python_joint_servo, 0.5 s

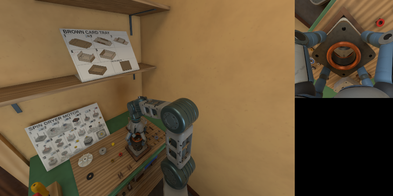R joints 32 -50 1 118 0 61 -2, 495 10 140, 0 0 -100, 94 35 0, 99, tips 0 -59 157, 59 0 158, 0 59 158, -59 0 158. Torso joints 584. Base. Camera 25 129 731, 80 -33 -50, -38 -93 0
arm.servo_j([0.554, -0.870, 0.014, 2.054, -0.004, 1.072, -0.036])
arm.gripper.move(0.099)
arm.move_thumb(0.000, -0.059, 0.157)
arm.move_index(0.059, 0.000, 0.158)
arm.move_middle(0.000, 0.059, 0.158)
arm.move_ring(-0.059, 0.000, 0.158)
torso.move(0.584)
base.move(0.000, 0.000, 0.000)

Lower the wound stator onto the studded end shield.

arm.servo_j([0.556, -0.874, 0.062, 2.117, -0.003, 0.960, -0.035])
arm.gripper.move(0.084)
arm.move_thumb(0.000, -0.033, 0.152)
arm.move_index(0.019, 0.000, 0.147)
arm.move_middle(0.000, 0.019, 0.147)
arm.move_ring(-0.018, 0.000, 0.147)
